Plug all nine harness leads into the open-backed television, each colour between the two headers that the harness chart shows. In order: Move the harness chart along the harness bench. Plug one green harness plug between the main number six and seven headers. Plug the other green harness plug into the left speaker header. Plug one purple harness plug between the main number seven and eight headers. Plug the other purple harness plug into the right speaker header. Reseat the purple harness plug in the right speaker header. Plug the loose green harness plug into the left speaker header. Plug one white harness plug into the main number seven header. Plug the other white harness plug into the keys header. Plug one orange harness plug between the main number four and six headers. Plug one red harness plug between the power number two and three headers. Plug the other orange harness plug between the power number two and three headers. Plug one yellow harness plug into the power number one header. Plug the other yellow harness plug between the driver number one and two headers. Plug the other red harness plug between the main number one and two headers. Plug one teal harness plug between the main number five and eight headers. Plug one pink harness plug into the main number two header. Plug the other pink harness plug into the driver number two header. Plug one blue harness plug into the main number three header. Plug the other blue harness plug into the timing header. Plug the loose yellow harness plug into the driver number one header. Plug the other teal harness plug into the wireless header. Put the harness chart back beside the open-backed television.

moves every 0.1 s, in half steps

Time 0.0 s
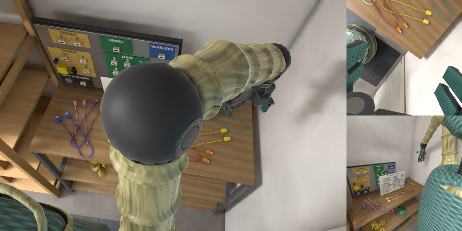C558 R574675367500600500598500520112e499563291

R500502500
R500498500
R498486500e497484497
R498472499e497468497
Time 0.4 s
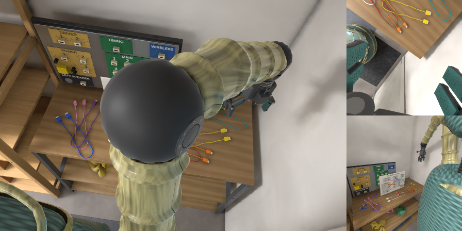C558 R574672367500600500598500520112e499562290

R498458499e497458497
R500450498e496458493
R500454500e497458495
R500462500e498460499
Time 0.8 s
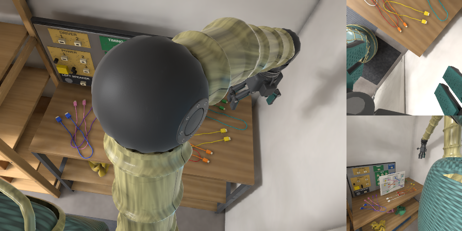C558 R574663367500600500598500520112e499553290

R498464500e498458499
R498460500e497458497
R500460498e497458497
R500462498e499458496
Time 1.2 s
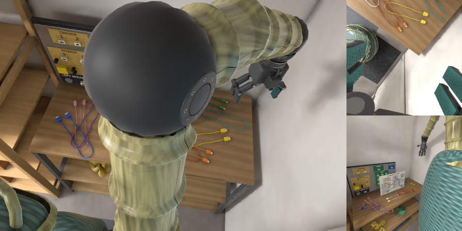C558 R574654367500600500598500520112e499544290

R500462500e500458498
R498462500e498458499
R498466500e498458500
R498478499e500464502
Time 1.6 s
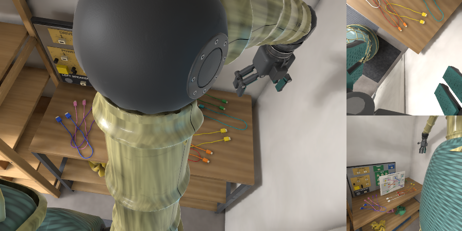C558 R574646367500600500598500520112e499535290

hold
R500502500
hold
hold
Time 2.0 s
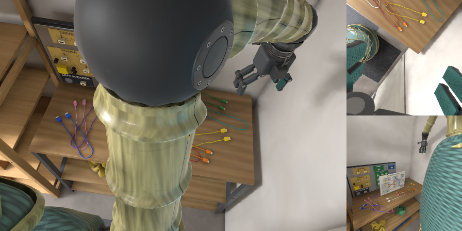C558 R574645367500600500598500520112e499533291

hold
R480512513497492497500e460508530
R461528528494484491493e415522567
R435544546491474488500e389536588
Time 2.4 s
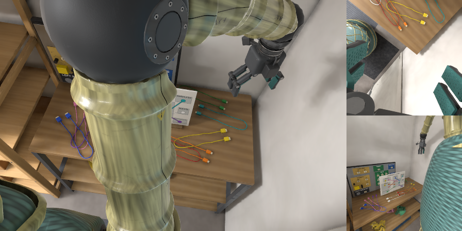C558 R569649371504600497596497528105e491535298

R419554558489466486490e403538575
R417560557487464489500e430532554
R420560554490464492496e450528541
R419560558491464496500
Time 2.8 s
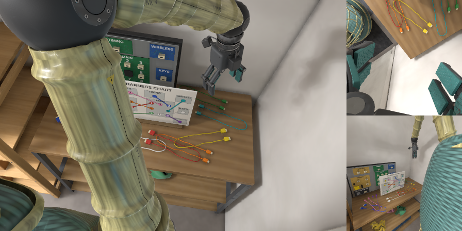C558 R553660382513599491586493550095e474543312

R416560561491464498496
R412562562492464500500
R415558559494464501495
R417558559495464505500e489520533
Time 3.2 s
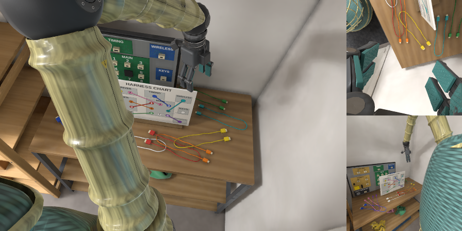C558 R533674397517598488567497575086e469549321

R417560559496464507496
R414560562498464509500
R414560562501464512496
R418558561503464514500
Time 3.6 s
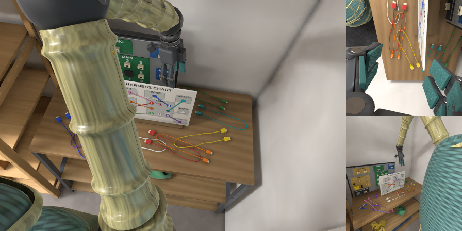C558 R514687410514599490544503590078e469554330

R418558561504464516495e531516536
R414558562506464517500e535518537
R418560561509466519500e544518537
R435566546508472517500e545522541
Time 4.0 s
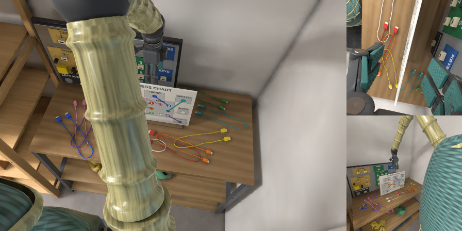C558 R498699421506600495522504598072e475559339

R456568533509480512500e538524540
R479560517e526520531
R493544506503498503500e515514521
R500524500e511506510
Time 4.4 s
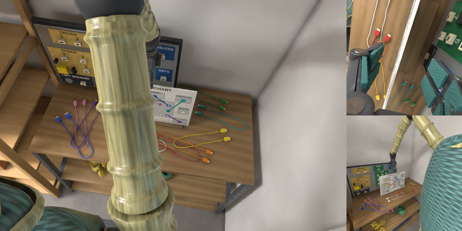C558 R492712426501600498512502599072e480565347

Re506498499
hold
hold
R499524494502500500484
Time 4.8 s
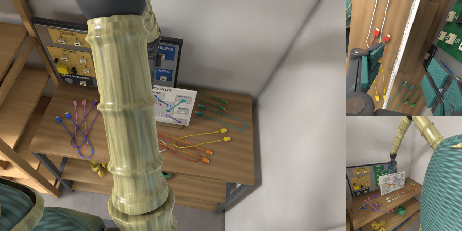C558 R492712426500600499513501599072e480565348

R497544488502502501478
R499550488502502501500
R501544494
R499540496
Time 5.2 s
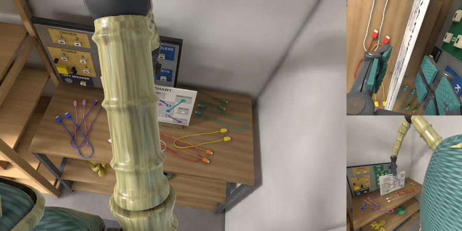C558 R492723424500600500513500599050e482569352

R498534499
R498520500
R500508500
R500502498
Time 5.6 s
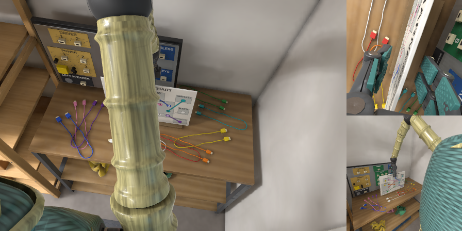C558 R492726424500600500513500599050e483571355

R500502498500500500460
R500502500500500500460
R500502500500500500460
R500502500500500500462
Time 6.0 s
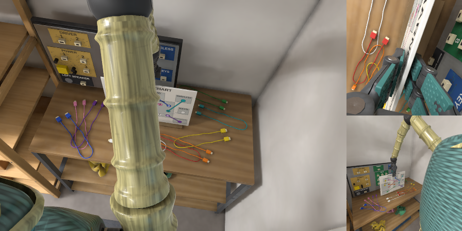C558 R492726423500600500513500599009e483571355

Re488496495
hold
R498500500
hold
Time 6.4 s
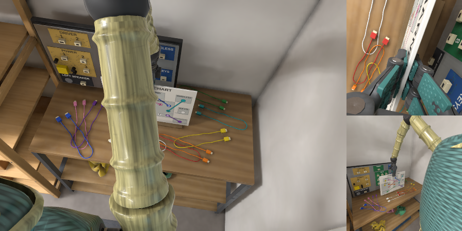C558 R492726423499600500513500599005e482572355

hold
R500478498
R504458493500504500500
R520458473500512500500
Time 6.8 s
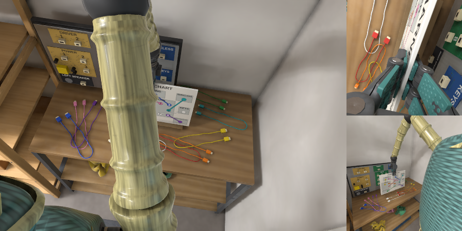C558 R493721422499600500516500599005e481569352

R537472450502520500500
R550488435502526500500
R556494431500530500500
R555498429498530499500e514474472
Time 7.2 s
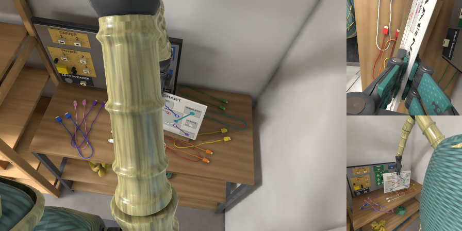C558 R503719410499600501533499594005e486562346

R558498431498530499500e512478474
R558498433498530500500e521478476
R561496438500530500500
R569498443500530498500
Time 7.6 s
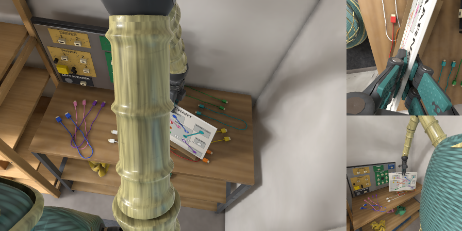C558 R516719396499600501554500584005e492558342

R570498448500530498500
R571498454500528500500
R576498457500530500500
R580500463500530500500e537496491
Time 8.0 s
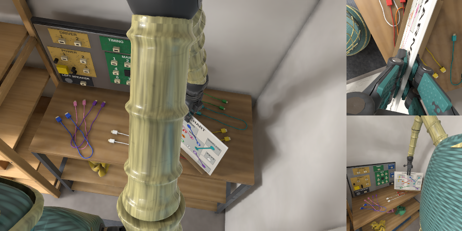C558 R534720385500600500574500567005e501556339

R583500468500530500500e535500494
R583498470500530500500
R583498470500528498500
R585498469500530498500
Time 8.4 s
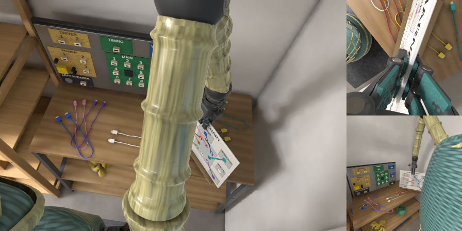C558 R552720378499600500588501548005e511557339

R585498469502530500500
R583500470502530500500e540502495
R585500469500530498500e533506500
R583498470498530499500e529508501
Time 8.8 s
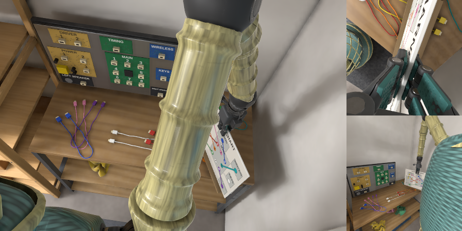C558 R571721372499600500596501526005e523558339

R582498472500528498500e533508498
R583498470501530498500e536508496
R585498468501530498500e533510498
R583498470501530498500e531512499
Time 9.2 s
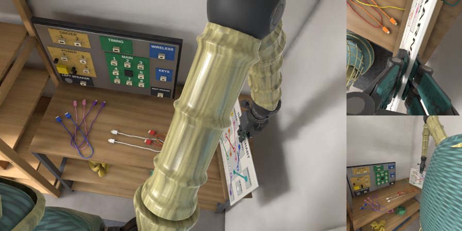C558 R588721366499600501600501506005e532561339

R579498471500528498500e530514503
R564498476500522498500e521512503
R547498483499516496500e515508501
R522496491500508498500e504502499
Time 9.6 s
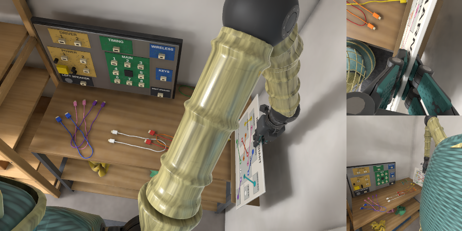C558 R603722361499600500599501487005e539564340

hold
R496494499501500498500
R498496499
hold
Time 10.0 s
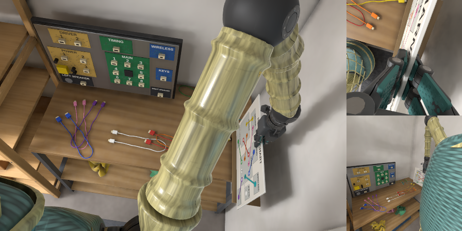C558 R603721361500600501599500487005e540564340

R498498499498500500500
R500506500
R504512499
R503514497
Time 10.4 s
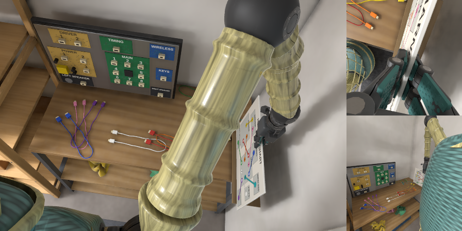C558 R604724361500600500599500487005e541565341

R501512496
R500510498498500500500
R498508500
hold
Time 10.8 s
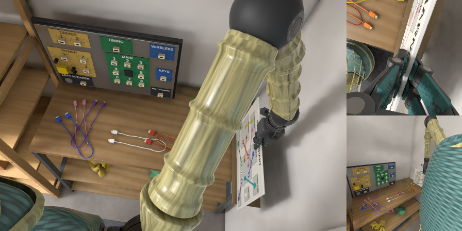C558 R604726361500600500599500487005e543567341

hold
hold
R498504499498500500540
R498504499498500500540
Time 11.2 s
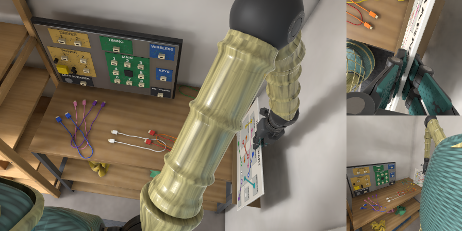C558 R604726361499600500599501487014e544567341

R500504498498500499540
R500502498500500498531
R498500499500500500500
hold
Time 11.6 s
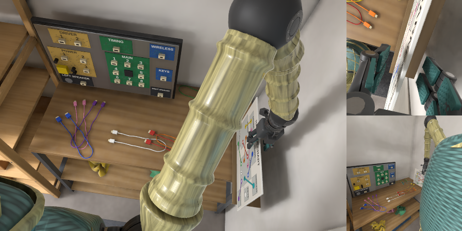C558 R604726360500600499599500487056e543567342

R500492500
R500476500
R498454500
R494436501500502500500
